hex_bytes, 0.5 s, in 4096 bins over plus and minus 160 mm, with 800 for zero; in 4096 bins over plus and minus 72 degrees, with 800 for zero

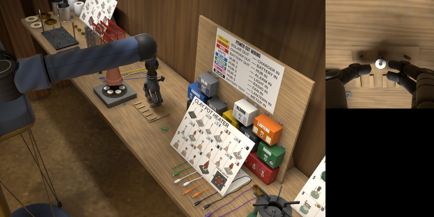R -45 1401 1784, 0 100 0, 51 0 -86, 37, tips 0 -31 158, 15 29 160, -15 28 160. Base. Camera 1439, 1 63 78, 100 -1 0

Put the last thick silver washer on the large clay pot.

8057F8860800800800D4680084B7E88007CC7E78007D07E6800800800
